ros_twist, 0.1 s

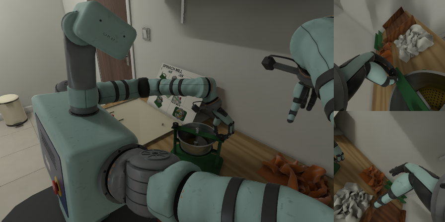R 442 -347 396, 0 0 -100, 100 0 0, 81, tips 13 -10 103, 18 89 104, 3 89 105. L 489 -129 177, 0 1 -100, -34 94 1, 18, tips 14 -22 104, 18 -55 105, 3 -51 105. Base. Camera -68 -441 629, 57 65 -50, 75 -66 0

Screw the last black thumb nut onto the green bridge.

right_twist: {linear: {x: 0.000, y: 0.000, z: 0.000}, angular: {x: 0.00, y: 0.00, z: 0.00}}
right_gripper: {position: 0.081}
right_thumb: {thumb_x: 0.000, thumb_y: 0.000, thumb_z: 0.000}
right_index: {index_x: 0.000, index_y: 0.000, index_z: 0.000}
right_middle: {middle_x: 0.000, middle_y: 0.000, middle_z: 0.000}
left_twist: {linear: {x: -0.004, y: -0.010, z: 0.000}, angular: {x: 0.05, y: -0.05, z: -1.78}}
left_gripper: {position: 0.003}
left_thumb: {thumb_x: 0.000, thumb_y: 0.000, thumb_z: 0.000}
left_index: {index_x: 0.000, index_y: 0.000, index_z: 0.000}
left_middle: {middle_x: 0.000, middle_y: 0.000, middle_z: 0.000}
cmd_vel: {linear: {x: 0.000, y: 0.000}, angular: {z: 0.00}}
